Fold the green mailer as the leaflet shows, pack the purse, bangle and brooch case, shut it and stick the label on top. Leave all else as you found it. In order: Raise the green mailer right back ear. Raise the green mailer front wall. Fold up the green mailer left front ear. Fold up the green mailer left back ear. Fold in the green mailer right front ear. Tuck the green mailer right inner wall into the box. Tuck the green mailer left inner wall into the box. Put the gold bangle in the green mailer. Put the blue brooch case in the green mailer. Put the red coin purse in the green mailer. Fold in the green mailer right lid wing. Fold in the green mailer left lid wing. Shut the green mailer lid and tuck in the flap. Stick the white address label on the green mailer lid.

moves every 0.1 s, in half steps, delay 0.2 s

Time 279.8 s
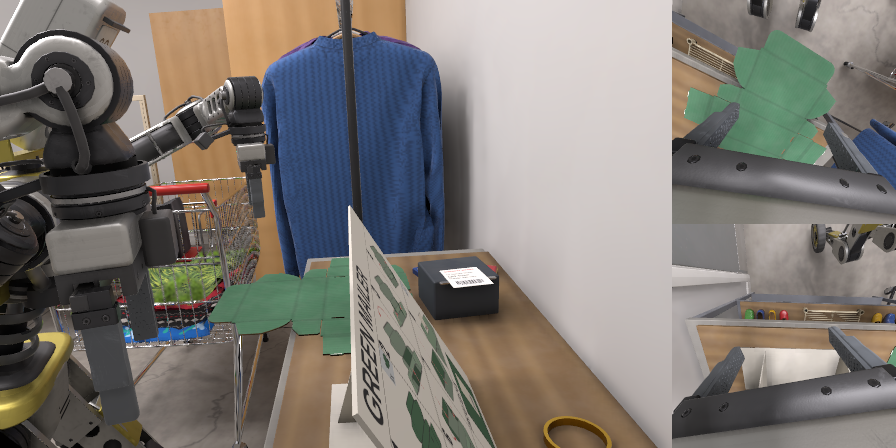C515 R456549335500600500477500597110e385505324 L456553481500600500476500597110e418510541

hold
B504500494
B515500479
B529499461
R504502499 B539498448
R501502499 L504502499 B542498444
L500500497 B538498450
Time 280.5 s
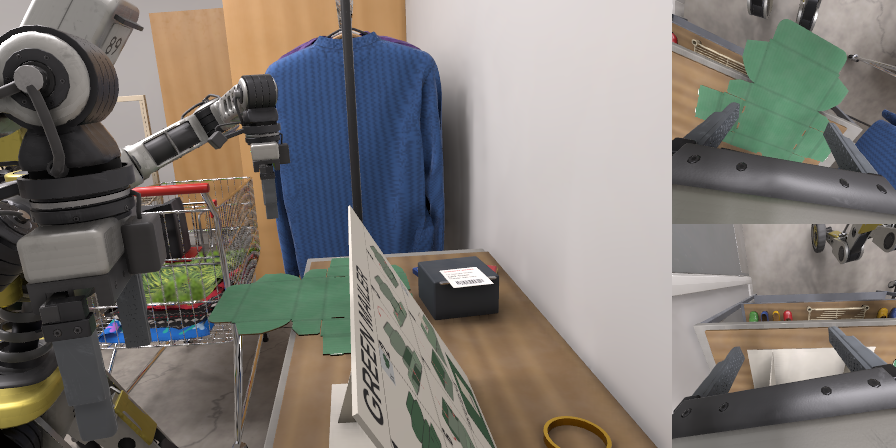C515 R455549330500600500484500599110e384505324 L467552476500600500484500599110e430510539

B527499464
B512500483
R499498501 L497498503
hold
L499500501
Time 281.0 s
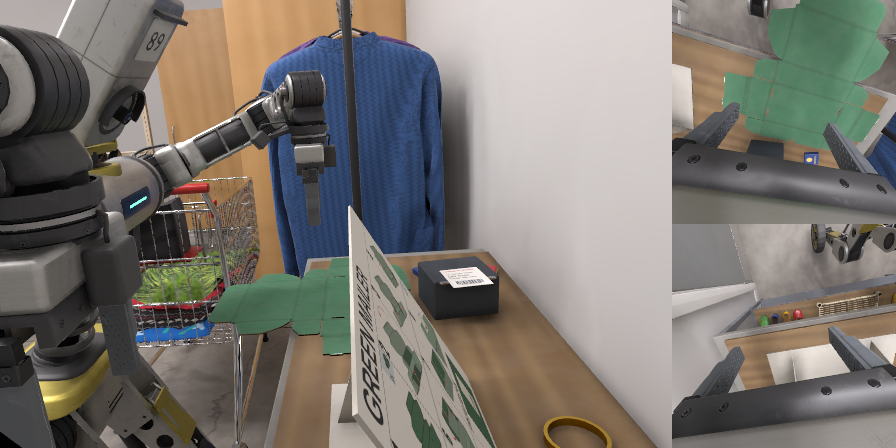C515 R454550321500600500498500600110e382505325 L485553463500600501497499600110e460510530

hold
hold
hold
hold
R503506503501500499500
R506514508506500497500
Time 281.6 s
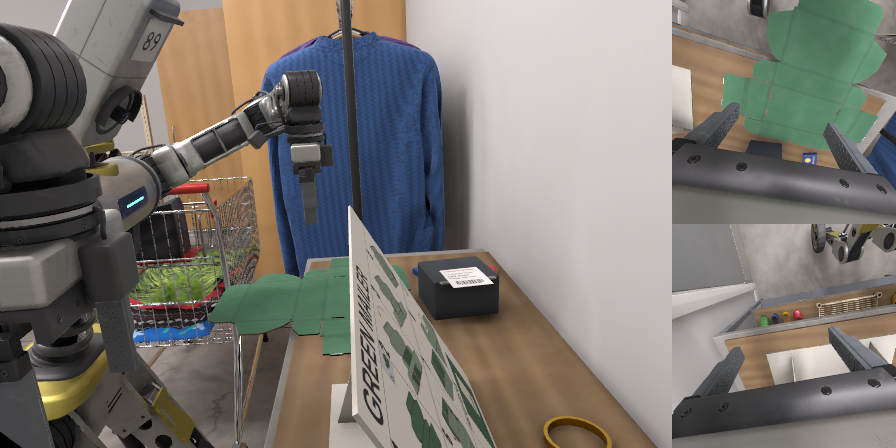C515 R453549321500600500497500600110e382505325 L484553464500600500497500600110e459510530

R510522515510498496500e503522489
R516530524514496494500e505534483
R523540534521496493500e510542481
R529546548525494491500e514548480
R535548562527492490500e521554478
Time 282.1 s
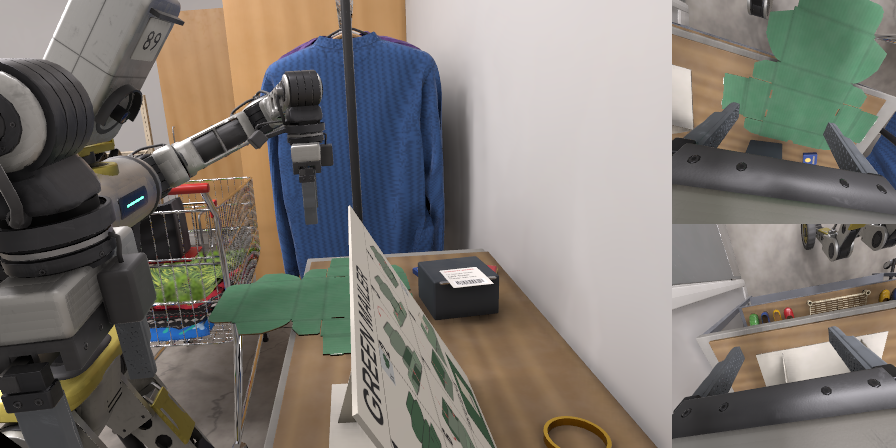C515 R456555325504600509495492600110e382509323 L484553464500600500497500600110e459510530

R542546577528490488500e526558478
R547544592530488490500e539564479
R549536608532484489500e549560484
R548528624532480489500e555558486
R544518636532476489500e569552492
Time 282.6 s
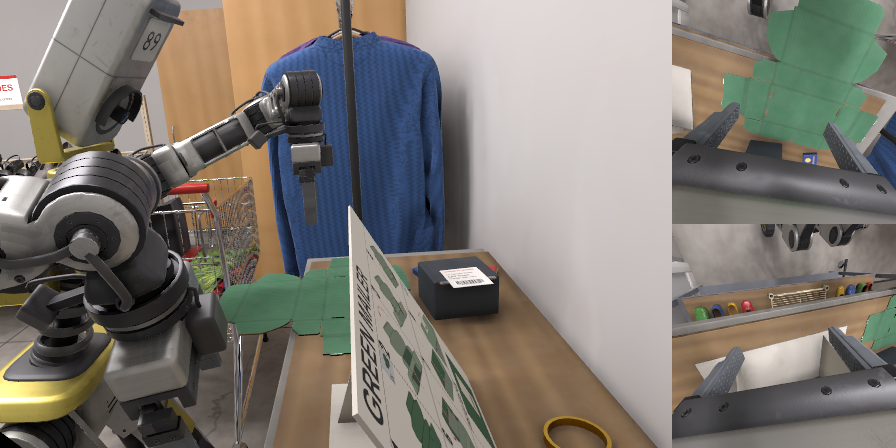C515 R467567345511593535484467593110e389524317 L484553464500600500497500600110e459510530

R535506648531474491500
R524496654528472494500e585536504
R510488657523470494500e591520512 Le500496500
R496484654518468495500e592502519 Le500500500
R480478659515464495500e600488526 Le500504500
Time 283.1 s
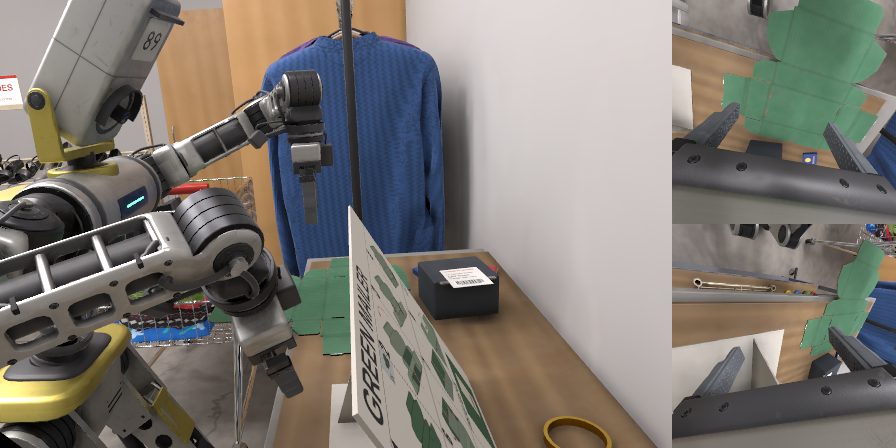C515 R476569383506579561461446575110e408537316 L484552464500600500497500600110e459510530

R466482645508466497500e593474534 Le500502500
R454488620501470499500e581464537
R445494603497472500500e574448544
R442502586494474500500e562444543
R443510568490478499500e550438546
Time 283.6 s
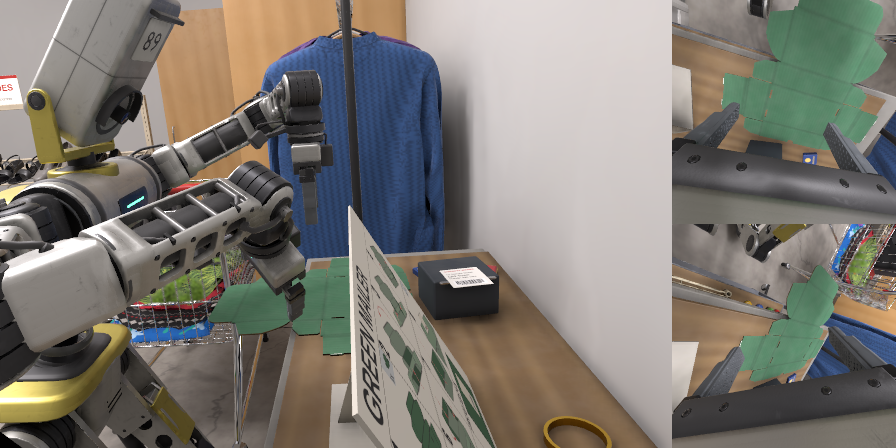C515 R469566420488575566441442556110e433533323 L484553464500600501497499600110e459510530

R447514549487482499500e541432547
R454520533484486499500e531432546
R459522522482490499500e522436543
R465522511483494497500e512442542
R472520503484496499500e506448537
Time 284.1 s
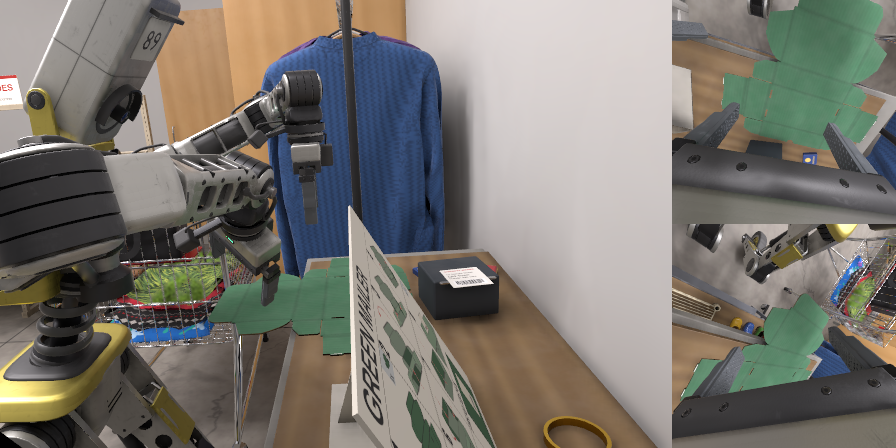C515 R455569435478582553431448551110e446516336 L484553464500600501497499600110e459510530

R479520499487496499500e502454532
R487516496489498497500e499464527
R491512495490500499500e499474518
R493508496493500499500e499482513
Re499490507
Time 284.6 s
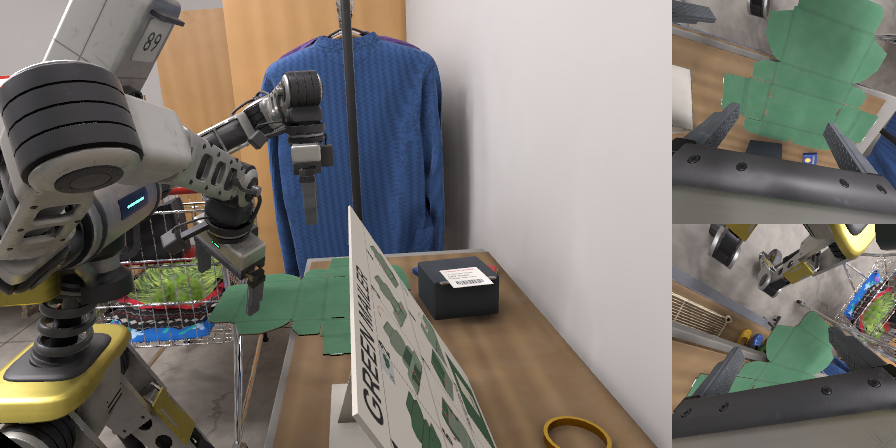C515 R449574435478588541429457555110e448502345 L484553464500600500497500600110e459511530

hold
hold
R500500500e497490506
Re489466517
Re481450529
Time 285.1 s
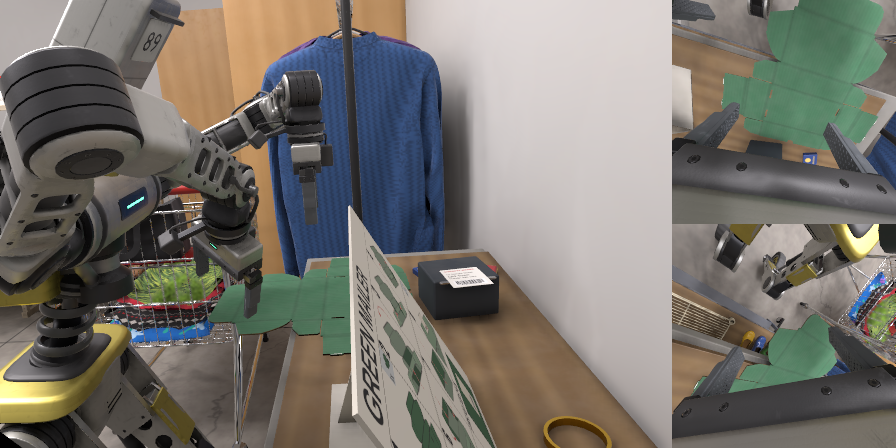C515 R448575435479589539428458556110e448500347 L484553464500600500497500600110e459510530

Re477446533
Re475448537
Re477452539
Re477458539
Re484472526
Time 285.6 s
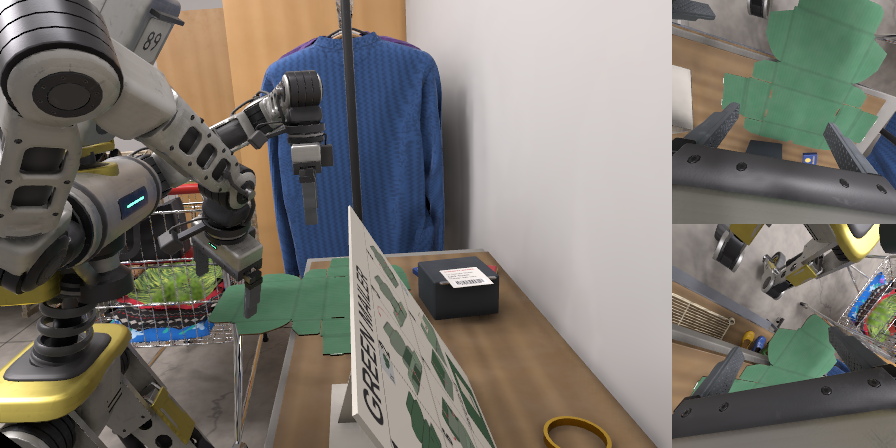C515 R448575435479589539428458556110e443488354 L484553464500600500497500600110e459510530

hold
hold
hold
R550500503493492490474e520510508 L500448500500474500488
R599498507485484480460e543524516 L499398501500450500477
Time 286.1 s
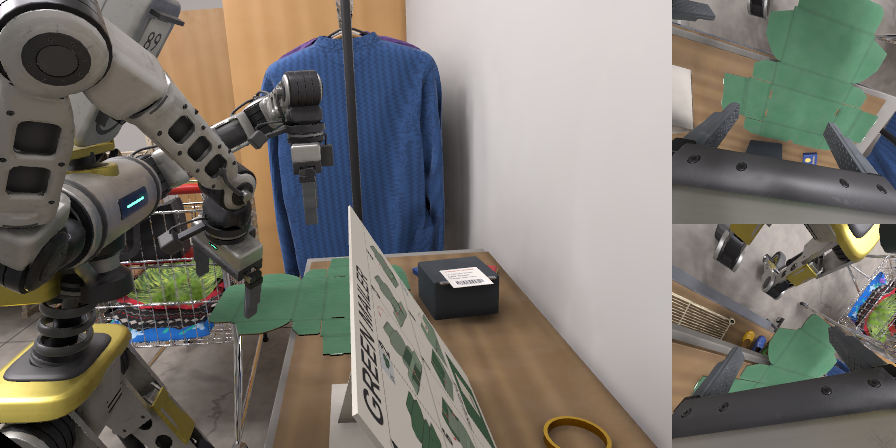C515 R448575435479589539428458556110e440482359 L484553464500600500497500600110e459510530

R620498508484482476463e553534520 L496374501500440500500e463414478
R619500506484482476462e553540520 L487378504500438500489e446402478
R619498506481482476500e553546523 L469382512500438500500e439414486
R622498506481480476476e553548529 L450396524500440500488e431426500
R622498506480480478500 L427426538500440500500e423444528
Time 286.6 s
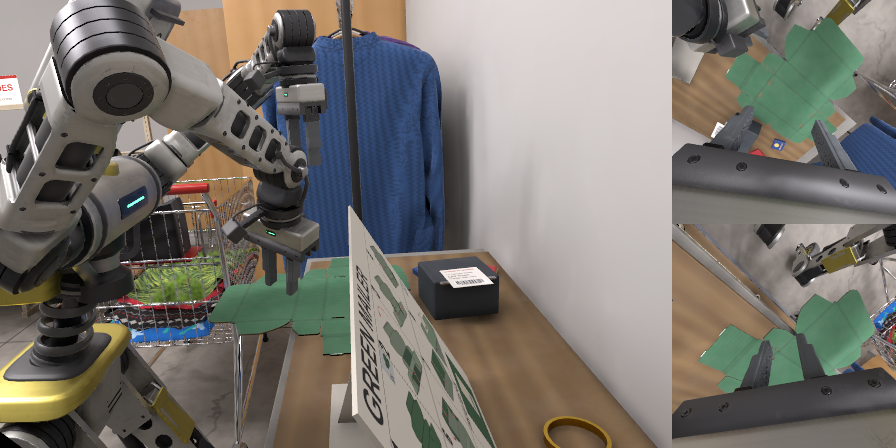C515 R474575436490596525415478549032e450489363 L482525465500600500452500588076e452494526

R619496506480480478494 L410458553500438500489e422466555
R619494509480480478500 L418482577500438500500e426492574
R618496508480480481500 L442496597500440500488e432510582
R598498505483484486500 L484502609500440500500e448524575
R569498503487488488500 L521502614499438501489e464530560
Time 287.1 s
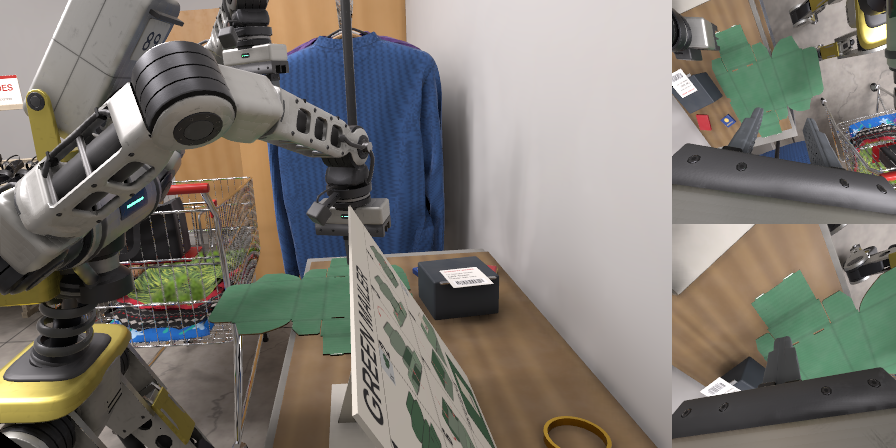C515 R506574437506600507406503534000e461497376 L463511479501600500412501548042e432482536

R537500502 L547502612500438503500e481528543
L561508609501440501488e492524531
L567524603503440500500e499526527
L564542598501438499491e500530525
L555568581501438499500
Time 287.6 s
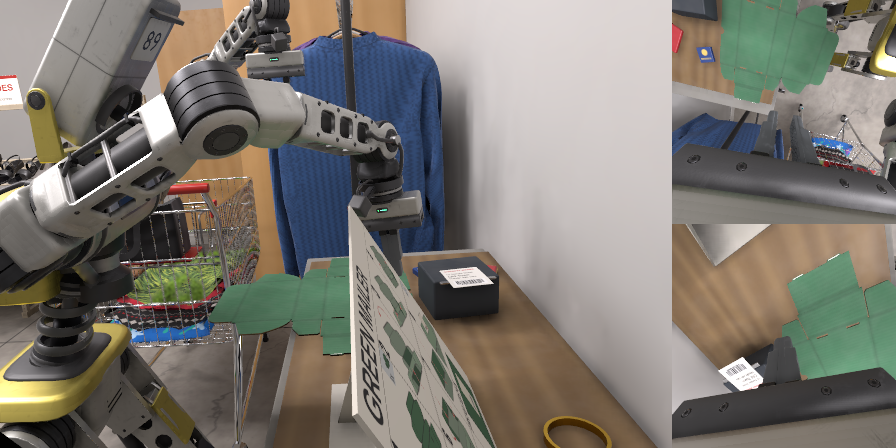C515 R519574438512599500404512526000e465502386 L472512509500600499400500494018e423489551

R500498500 L544592564501440499492
L528610540501440501500
L515618522500440500500e493540530
L509622508501438499500e492538526
L503624503501438499500e498546526
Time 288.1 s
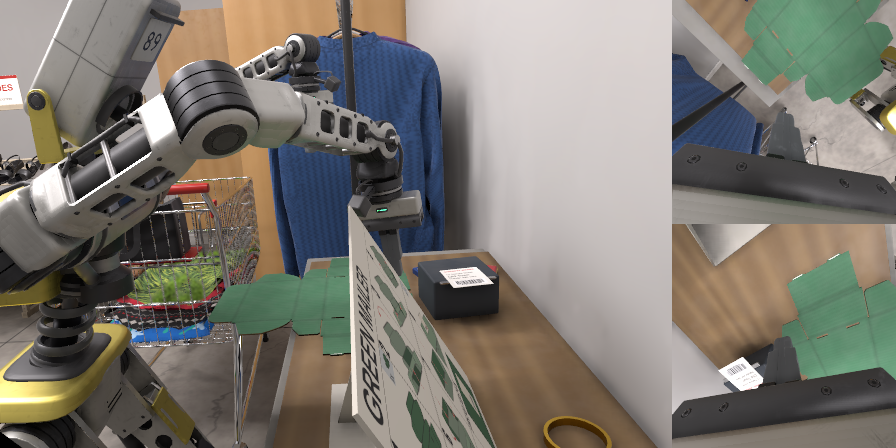C515 R519573438512599500404512526000e465502386 L483535526499600500419499441000e423499559

L500624500500440500500e505560527
L500618500499442499500e506560523
L500598500499450499500e505548515
L500570500500464500500e506538511
L500536497500482500500
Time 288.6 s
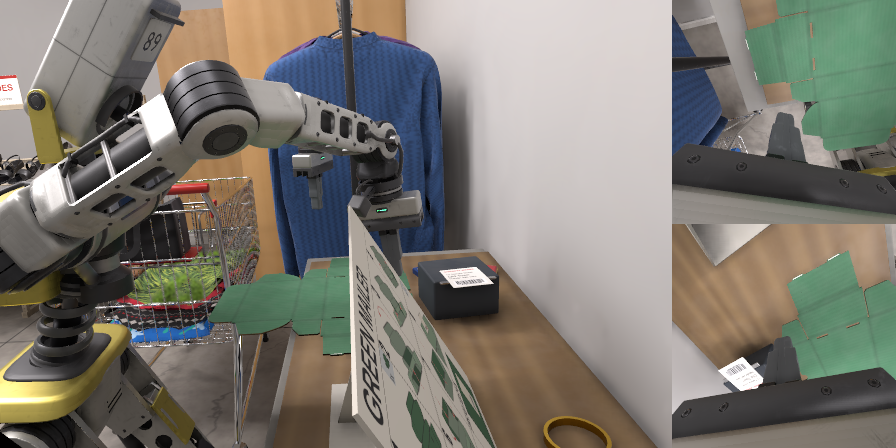C515 R519574438512599500404512526000e465502386 L483567526500600500462500407000e423512566

hold
L500500500
L500498500500500500500
R500508500497500500500 L500506500
R501550501487502499500e516532518 L500548500
R501594504477502500500e528560538 L500594500
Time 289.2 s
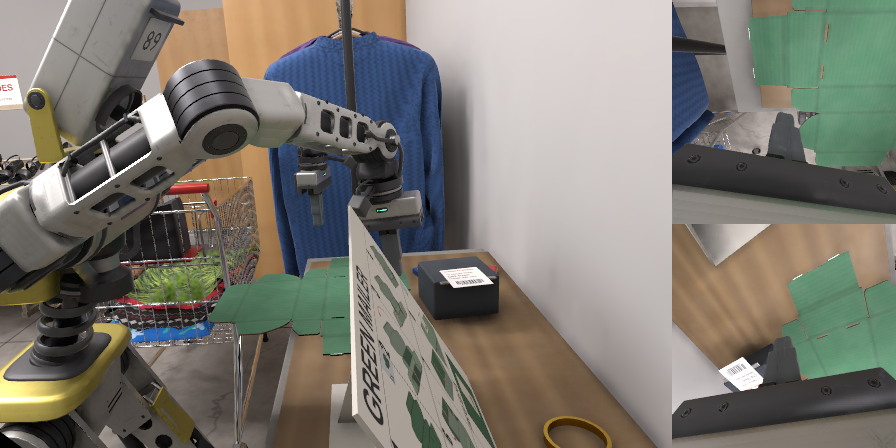C515 R519573438512599500404512526000e465501386 L483574526500600500473500404000e424517567

R501616501472504501500e531578546 L501618501e513546504
R501610499473504499500e523578545 L501612501
R500576497484502499500e515558525 L500578500
R499538499e509532505 L500538500
R499512499 L500512500
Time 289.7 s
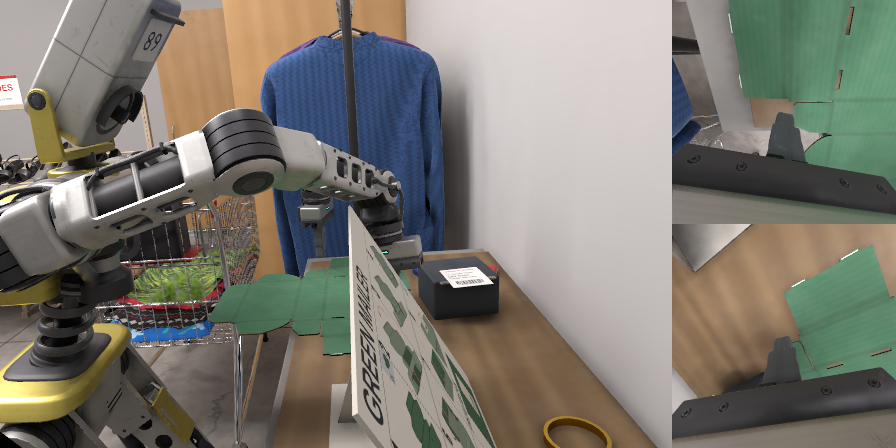C515 R519596438512597481405517526000e471517395 L483597526499600500473500404000e427525568

hold
R490506502500500506500 L503506506
R480506503500500511500 L509506511
R463506506499498518500 L519506524
R451506511500498523500 L526506533
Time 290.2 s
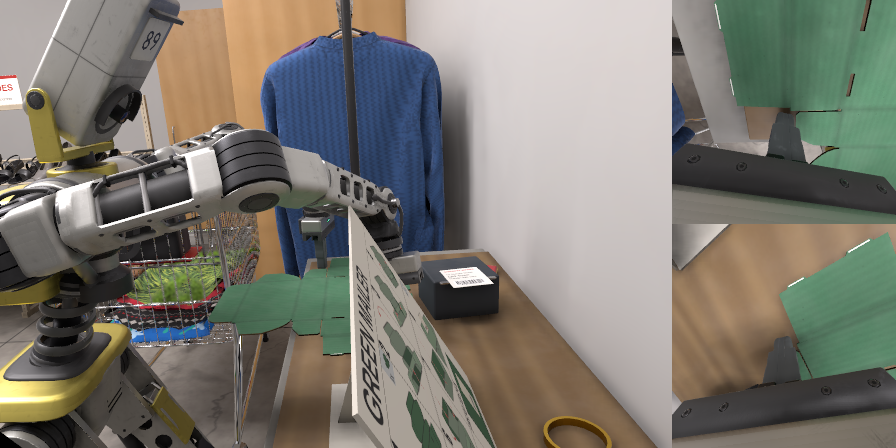C515 R518600438512597479405517526000e472521396 L484601526500600500473500404000e428526567

R444506515500500517500 L529506536
R445506517 L529506536
R454506516 L522506526
R469504512 L516504518
R482496507e497488503 L510502513
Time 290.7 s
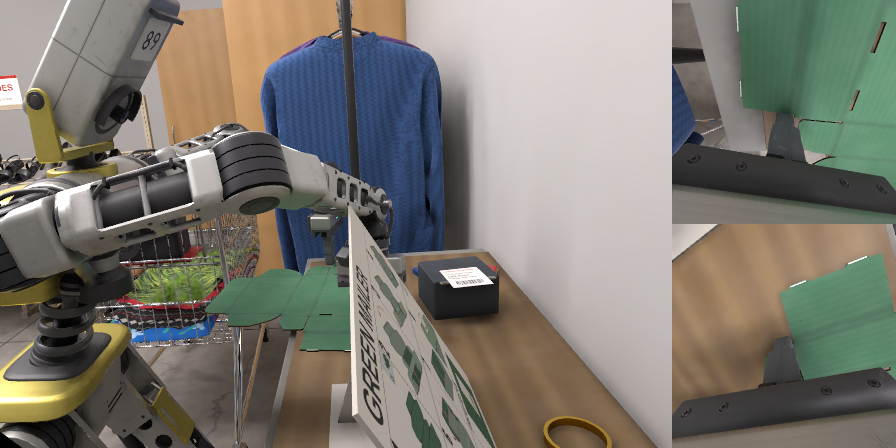C515 R508600440501598479404506526000e472521395 L489601532500600500473500404000e429527567

R492486503 L503498508
R499466501 L495494511507500496500
R499458510504500501540 L486488512513500496500
R487476554525500497540 L487490507511500497500
R472502604545500493540e501504493
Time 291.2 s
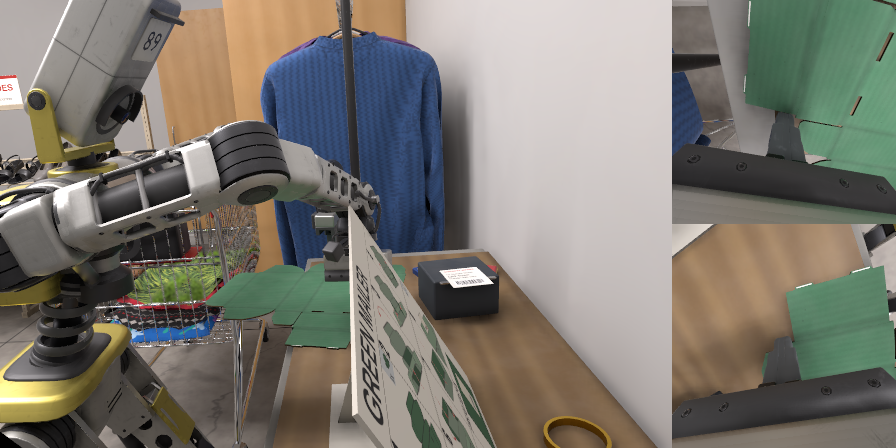C515 R503597442500598479404505526000e471517395 L490601536500600502474502404000e428527567

R464514629555498492540e503512497
R464514629555498492535e504518501
R471510605539500494500e505522515 L500498500
R477512578521500498500e502518532
R489526543
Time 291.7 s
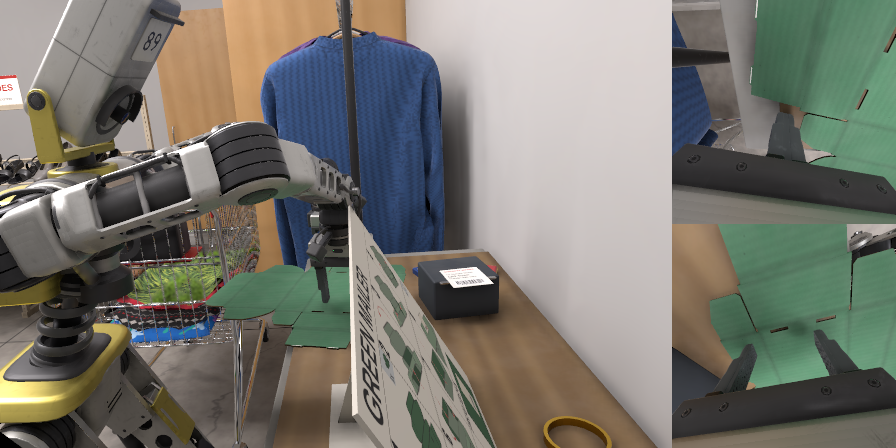C515 R497596467505599516404501526075e471518394 L489600537502600507474507404000e427527568

R497540514
R500530500
R500524500
hold
hold
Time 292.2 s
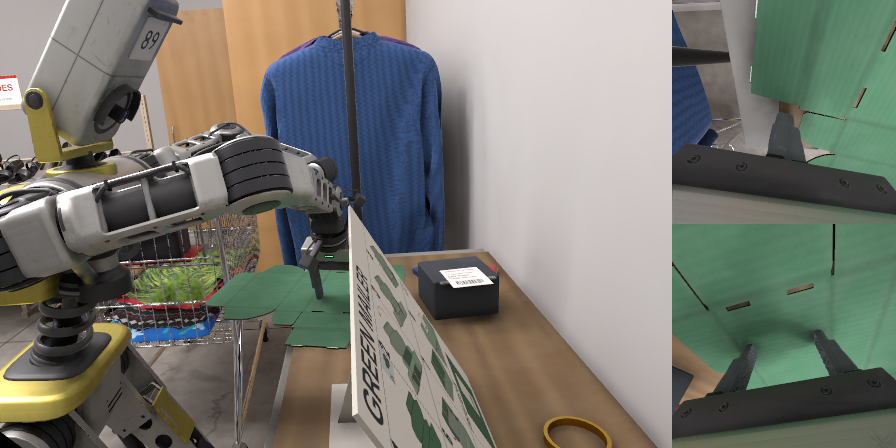C515 R494600478507596526404500527075e472522399 L488599536502600507474507404000e427526568

hold
hold
L503502503
hold
L503504503
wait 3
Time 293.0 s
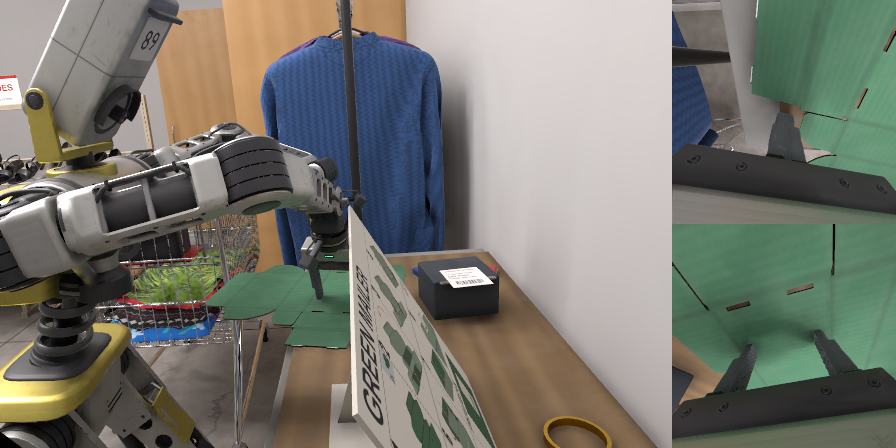C515 R494600478507596525404500527075e472522399 L489599537502600507474507404000e427526568

L493500496500496500500
L486502492500494500500
L490508493500496500500
L497516494
L498514487
